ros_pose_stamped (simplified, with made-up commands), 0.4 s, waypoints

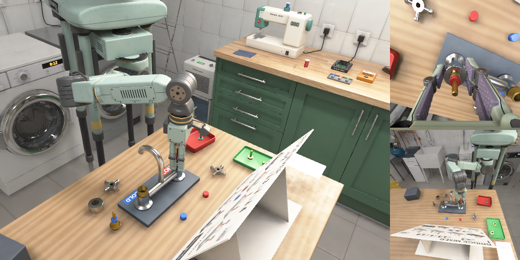R 714 -90 85, 0 0 -100, 64 -77 0, 38. Base. Camera 1291 -498 681, -65 52 -56, 59 80 6
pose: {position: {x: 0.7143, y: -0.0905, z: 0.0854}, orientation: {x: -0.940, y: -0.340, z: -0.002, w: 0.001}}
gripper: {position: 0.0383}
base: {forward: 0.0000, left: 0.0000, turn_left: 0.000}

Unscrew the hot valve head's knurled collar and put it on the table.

pose: {position: {x: 0.7098, y: -0.0876, z: 0.0865}, orientation: {x: -0.694, y: -0.720, z: 0.002, w: -0.004}}
gripper: {position: 0.0287}
base: {forward: -0.0001, left: -0.0001, turn_left: 0.000}
